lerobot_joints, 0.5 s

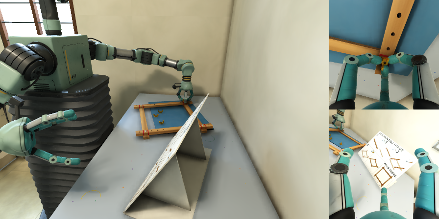R joints -36 27 64 132 -82 71 -155, 295 -396 244, 86 50 -7, 50 -86 -4, 142, tips 0 -82 147, 71 41 147, -71 41 147. L joints 78 40 -88 54 -123 96 136, 605 393 39, -1 -1 -100, -88 48 0, 15, tips 0 17 132, 12 -8 133, -14 -6 131. Torso joints 382. Base. Camera 583 -795 500, -9 91 -41, 99 11 1
{"right_j1.pos": -35.5, "right_j2.pos": 27.3, "right_j3.pos": 64.1, "right_j4.pos": 131.9, "right_j5.pos": -82.4, "right_j6.pos": 71.0, "right_j7.pos": -155.5, "right_grip.pos": 100, "right_thumb_x.pos": 0.0, "right_thumb_y.pos": -81.8, "right_thumb_z.pos": 146.7, "right_index_x.pos": 70.7, "right_index_y.pos": 40.8, "right_index_z.pos": 146.7, "right_middle_x.pos": -70.7, "right_middle_y.pos": 40.8, "right_middle_z.pos": 146.7, "left_j1.pos": 78.1, "left_j2.pos": 40.5, "left_j3.pos": -87.8, "left_j4.pos": 54.1, "left_j5.pos": -122.9, "left_j6.pos": 96.3, "left_j7.pos": 135.9, "left_grip.pos": 11, "left_thumb_x.pos": 0.0, "left_thumb_y.pos": 17.1, "left_thumb_z.pos": 132.4, "left_index_x.pos": 12.3, "left_index_y.pos": -7.7, "left_index_z.pos": 132.8, "left_middle_x.pos": -13.8, "left_middle_y.pos": -5.9, "left_middle_z.pos": 131.2, "t1.pos": 382.1, "forward.pos": 0.0, "left.pos": 0.0, "turn_left.pos": 0.0}

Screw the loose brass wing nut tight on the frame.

{"right_j1.pos": -35.5, "right_j2.pos": 27.3, "right_j3.pos": 64.1, "right_j4.pos": 131.9, "right_j5.pos": -82.4, "right_j6.pos": 71.0, "right_j7.pos": -155.5, "right_grip.pos": 100, "right_thumb_x.pos": 0.0, "right_thumb_y.pos": -81.8, "right_thumb_z.pos": 146.7, "right_index_x.pos": 70.7, "right_index_y.pos": 40.8, "right_index_z.pos": 146.8, "right_middle_x.pos": -70.7, "right_middle_y.pos": 40.8, "right_middle_z.pos": 146.8, "left_j1.pos": 81.3, "left_j2.pos": 40.6, "left_j3.pos": -95.6, "left_j4.pos": 55.1, "left_j5.pos": -116.3, "left_j6.pos": 92.1, "left_j7.pos": 63.3, "left_grip.pos": 0, "left_thumb_x.pos": 0.0, "left_thumb_y.pos": 9.8, "left_thumb_z.pos": 128.4, "left_index_x.pos": 3.4, "left_index_y.pos": 0.2, "left_index_z.pos": 125.0, "left_middle_x.pos": -6.8, "left_middle_y.pos": -6.5, "left_middle_z.pos": 128.6, "t1.pos": 382.1, "forward.pos": 0.0, "left.pos": 0.1, "turn_left.pos": 0.0}
